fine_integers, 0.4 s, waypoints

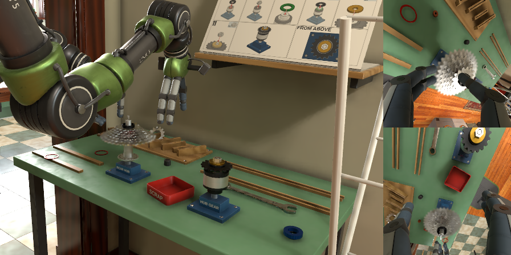R 584 12 200, 0 0 -100, -79 -61 0, 126, tips 0 -75 146, 12 74 147, -12 74 147. L 494 199 154, 31 -25 -92, 70 -60 40, 40, tips 0 29 145, 12 -28 146, -12 -27 147. Base. Camera 50 -757 435, 58 76 -28, 80 -60 5
58374,1195,20037,28209,-13797,-28,12610,0,-7486,14558,1151,7366,14673,-1152,7366,14673,49448,19948,15373,25087,11582,2557,3981,0,2942,14517,1151,-2757,14624,-1152,-2741,14654,0,0,0

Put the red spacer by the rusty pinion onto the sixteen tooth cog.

58387,1218,20027,28197,-13791,-31,12610,0,-7483,14560,1151,7361,14675,-1152,7361,14675,51508,28739,10662,24892,15948,1978,4173,0,3045,14501,1151,-2895,14607,-1151,-2875,14637,10,11,1
